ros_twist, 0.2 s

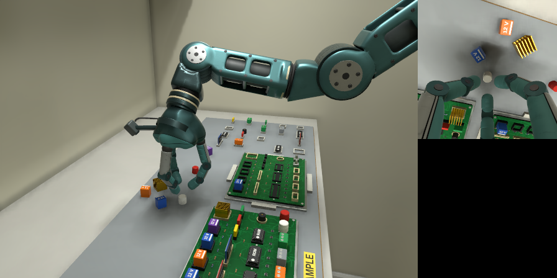R 624 -35 60, 0 0 -100, -50 -87 0, 24, tips 0 -20 152, 18 10 152, -18 10 152. Base. Camera 560 524 388, 1 -92 -38, -100 -1 0

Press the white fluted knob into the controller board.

twist: {linear: {x: 0.002, y: 0.000, z: -0.077}, angular: {x: 0.00, y: 0.00, z: -0.02}}
gripper: {position: 0.026}
thumb: {thumb_x: 0.000, thumb_y: 0.000, thumb_z: 0.000}
index: {index_x: 0.000, index_y: 0.000, index_z: 0.000}
middle: {middle_x: 0.000, middle_y: 0.000, middle_z: 0.000}
cmd_vel: {linear: {x: 0.000, y: 0.000}, angular: {z: 0.00}}
